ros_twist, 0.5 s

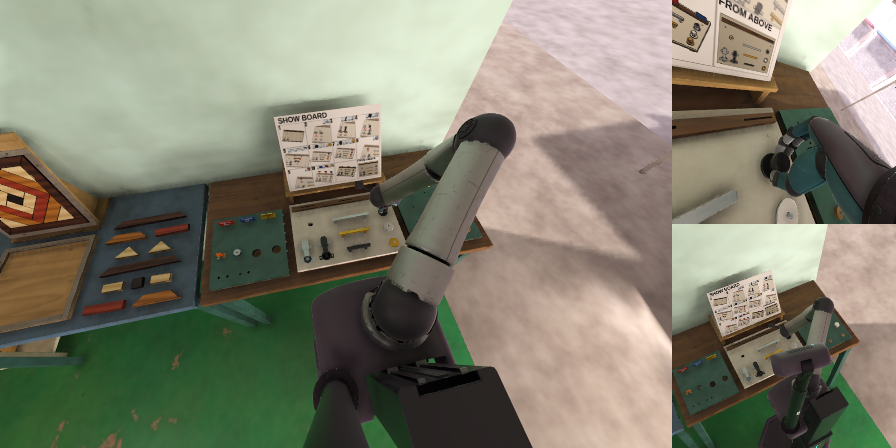R 509 -173 932, -1 -2 -100, 68 -73 0, 25, tips 14 23 125, 24 61 125, 6 64 126, -11 43 56, -22 42 51. Base. Head -12 60. Camera 7 140 1752, 49 -10 -87, -20 -98 0

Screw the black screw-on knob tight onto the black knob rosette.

twist: {linear: {x: -0.004, y: -0.004, z: -0.001}, angular: {x: 0.00, y: -0.01, z: -1.97}}
gripper: {position: 0.010}
thumb: {thumb_x: 0.000, thumb_y: 0.000, thumb_z: 0.000}
index: {index_x: 0.000, index_y: 0.000, index_z: 0.000}
middle: {middle_x: 0.000, middle_y: 0.000, middle_z: 0.000}
ring: {ring_x: 0.000, ring_y: 0.000, ring_z: 0.000}
little: {little_x: 0.000, little_y: 0.000, little_z: 0.000}
cmd_vel: {linear: {x: 0.000, y: 0.000}, angular: {z: 0.000}}
head: {pan: 0.00, tilt: 0.00}
